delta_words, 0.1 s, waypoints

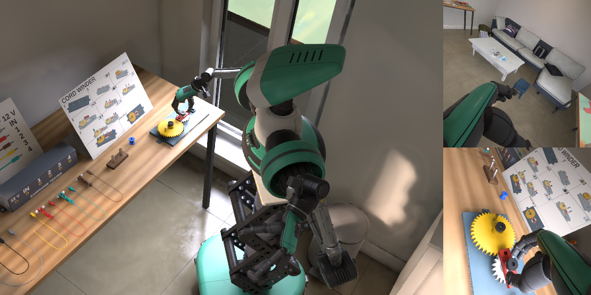R -58 1541 1711, 0 100 3, -99 0 -15, 29, tips 15 24 125, 24 68 125, 7 69 126, -10 41 65, -22 38 59. L 159 1044 657, -84 53 -14, -26 -15 95, 96, tips 15 12 123, 21 -106 124, 4 -106 125, -13 -107 122, -28 -104 102. Base. Camera 1613, 6 72 69, 100 -8 0

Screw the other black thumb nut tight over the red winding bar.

R left 1 up 1 away 1 ccw 48 close 1t500500500i500499500m500499500r500499501l500500500 L right 1 tipaway 0 B500500499
